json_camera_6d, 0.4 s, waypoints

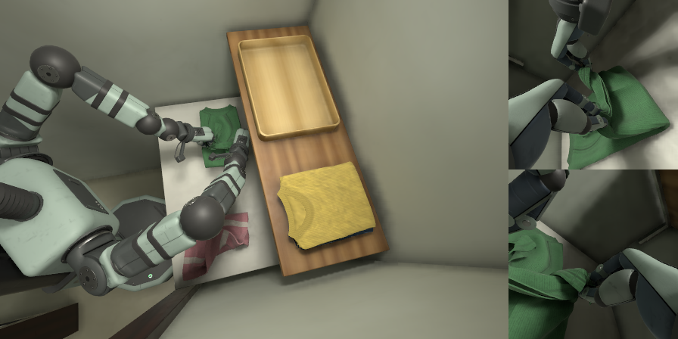R -53 -118 948, -3 -1 100, 26 -97 0, 1, tips 11 29 105, 18 41 105, 4 45 106, -11 38 102. L -177 -94 926, -3 29 96, -93 34 -13, 0, tips 11 -32 105, 14 -44 106, 4 -44 105, -11 -38 103. Base. Camera 965, 10 -32 -94
{"right": {"position": [-0.053, -0.118, 0.948], "rotation": [-0.967, -0.255, -0.028, 0.255, -0.967, -0.005], "gripper": 0.001, "thumb": [0.011, 0.029, 0.105], "index": [0.018, 0.041, 0.105], "middle": [0.004, 0.045, 0.106], "ring": [-0.011, 0.038, 0.102]}, "left": {"position": [-0.177, -0.094, 0.926], "rotation": [0.365, 0.894, -0.258, -0.930, 0.342, -0.133], "gripper": 0.000, "thumb": [0.011, -0.032, 0.105], "index": [0.014, -0.044, 0.106], "middle": [0.004, -0.044, 0.105], "ring": [-0.011, -0.038, 0.103]}, "base": [0.000, 0.000, 0.000]}

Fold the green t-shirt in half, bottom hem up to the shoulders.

{"right": {"position": [-0.058, -0.148, 0.957], "rotation": [-0.963, -0.269, -0.021, 0.270, -0.963, -0.007], "gripper": 0.000, "thumb": [0.015, 0.053, 0.096], "index": [0.016, 0.028, 0.099], "middle": [0.004, 0.037, 0.102], "ring": [-0.010, 0.038, 0.102]}, "left": {"position": [-0.184, -0.125, 0.936], "rotation": [0.410, 0.878, -0.246, -0.911, 0.386, -0.142], "gripper": 0.000, "thumb": [0.015, -0.056, 0.095], "index": [0.016, -0.030, 0.100], "middle": [0.004, -0.037, 0.102], "ring": [-0.011, -0.038, 0.102]}, "base": [0.000, 0.000, 0.000]}
